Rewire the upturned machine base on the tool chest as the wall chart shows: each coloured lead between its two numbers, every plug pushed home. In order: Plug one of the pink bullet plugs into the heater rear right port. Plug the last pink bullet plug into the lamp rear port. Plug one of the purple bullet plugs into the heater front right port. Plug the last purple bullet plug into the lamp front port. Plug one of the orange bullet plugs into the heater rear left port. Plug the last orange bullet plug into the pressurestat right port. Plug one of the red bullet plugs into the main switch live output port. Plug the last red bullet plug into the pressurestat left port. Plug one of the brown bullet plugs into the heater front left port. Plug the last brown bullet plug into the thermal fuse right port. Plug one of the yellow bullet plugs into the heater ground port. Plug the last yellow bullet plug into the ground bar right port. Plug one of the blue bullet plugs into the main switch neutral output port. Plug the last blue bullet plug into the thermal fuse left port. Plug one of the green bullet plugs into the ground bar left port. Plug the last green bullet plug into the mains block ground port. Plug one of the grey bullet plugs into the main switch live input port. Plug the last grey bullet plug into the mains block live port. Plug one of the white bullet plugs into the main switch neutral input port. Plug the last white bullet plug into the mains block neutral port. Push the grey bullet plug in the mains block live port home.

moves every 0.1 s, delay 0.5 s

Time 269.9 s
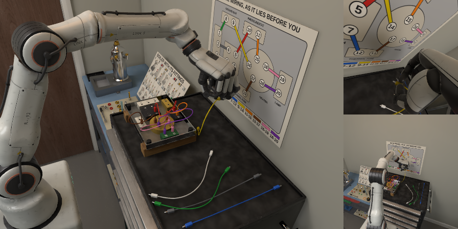C537 R541634452511598483592484465000t525553655i526579657m509564590r486560580l468560573e421567404

R490490545483466494500
R489490548483466492500
R489490549485468490500
R489490548486470490500
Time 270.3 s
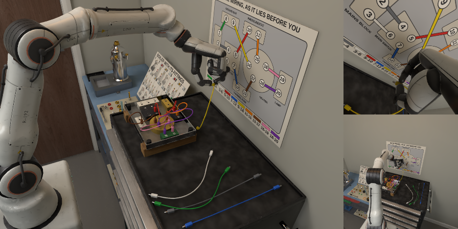C537 R538630469525591467596482524000t525553655i526579657m509564589r486561580l468560573e417566405

R490490544489475491500
R491491538492481492500
R494493529495486494500
R495496519498490496500
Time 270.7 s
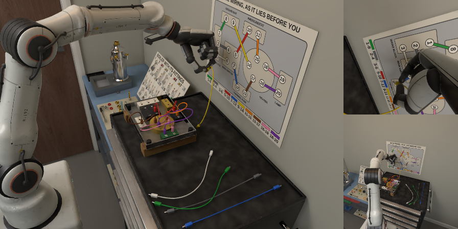C537 R535625490552577462568489572000t525553655i526579657m509564589r486561580l468560573e414566408

R493501503500495498500
R488507487
R481511476
R476515470t500503499i500496498m500499501r500500501l501499501
